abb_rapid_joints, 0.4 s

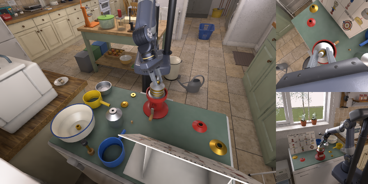R joints 0 20 102 29 47 106, 484 77 233, 25 35 -90, 82 -57 0, 29. Torso joints 580. Base. Camera 991 58 645, -71 -12 -69, -12 99 -5
MoveAbsJ [0.5,20.2,101.6,29.4,46.6,106.1], vmax, fine, tool0;
g_MoveTo 29.3;
Set_torso [580.0];
Set_base [0.0,0.0,0.0];

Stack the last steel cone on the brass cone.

MoveAbsJ [0.5,20.8,101.8,29.6,46.3,105.7], vmax, fine, tool0;
g_MoveTo 0.3;
